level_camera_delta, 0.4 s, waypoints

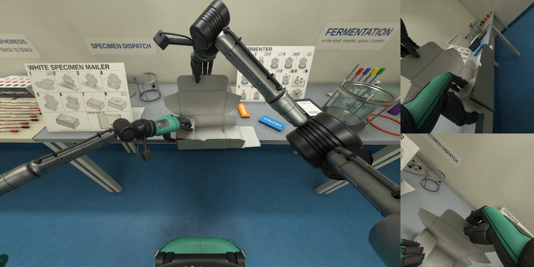R -8 225 464, 0 99 16, -12 -16 98, 0, tips 16 54 120, 22 66 125, 4 66 124, -13 65 120, -27 65 109. L -85 421 383, 24 90 38, -83 39 -40, 74, tips 15 -10 124, 21 -100 126, 4 -97 125, -12 -90 122, -27 -83 111. Base. Head 0 40. Camera 1297, 0 73 68, 100 0 0

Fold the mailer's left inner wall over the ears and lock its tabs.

R500501492503500500500t502522486i499480493m500491497r500497499l500500500 L500502523510526501494t500495500i500496499m500500500r500508500l499492498
